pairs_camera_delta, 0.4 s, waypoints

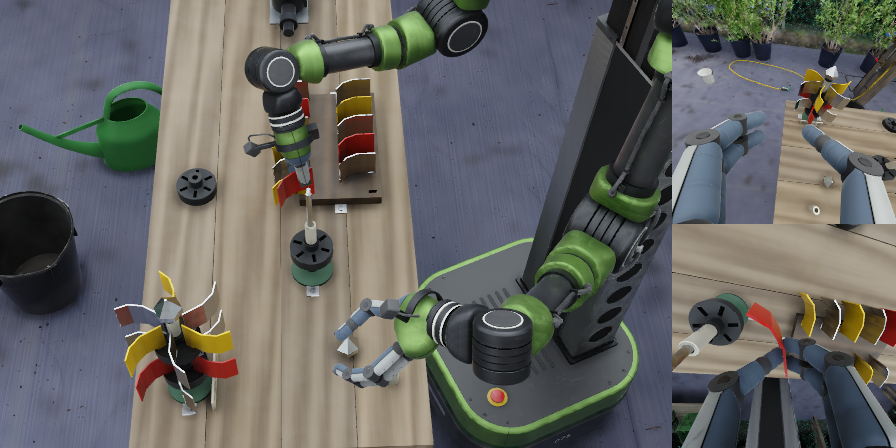R -64 -94 1733, 9 46 88, -31 -83 46, 0, tips 0 -7 144, 12 6 146, -12 6 146. L 15 175 1301, -82 37 43, -7 -82 57, 40, tips 0 29 145, 12 -28 147, -12 -28 147. Base. Camera 1543, -1 -57 -82

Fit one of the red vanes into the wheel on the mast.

R: position x=-37 y=+62 z=-39 rotation rx=+0.2 ry=-8.3 rz=-11.8 thumb thumb_x=+0 thumb_y=+24 thumb_z=-14 index index_x=+0 index_y=-20 index_z=-11 middle middle_x=+0 middle_y=-21 middle_z=-11 | L: position x=+0 y=+0 z=+0 grip=-1 thumb thumb_x=+0 thumb_y=-1 thumb_z=+0 index index_x=+0 index_y=+0 index_z=+0 middle middle_x=+0 middle_y=+1 middle_z=+0 | base forward=+0 left=+0 turn_left=+0.0
